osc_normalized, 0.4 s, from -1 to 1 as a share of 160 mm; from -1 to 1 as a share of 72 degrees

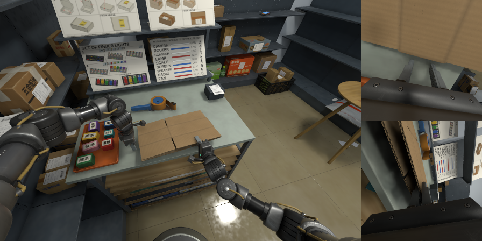R 584 -88 65, 93 29 -23, 22 7 97, 3. L 577 259 22, 1 -3 -100, -96 -30 0, 41. Base. Head 0 47. Camera 130 -1 697, 68 0 -73, 0 -100 0

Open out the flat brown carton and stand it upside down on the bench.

[-0.002, -0.001, 0.030, 0.003, -0.004, 0.000, 1.00, 0.004, -0.024, -0.001, 0.000, 0.000, 0.000, 0.26, 0.000, 0.000, 0.000, 0.000, 0.000]
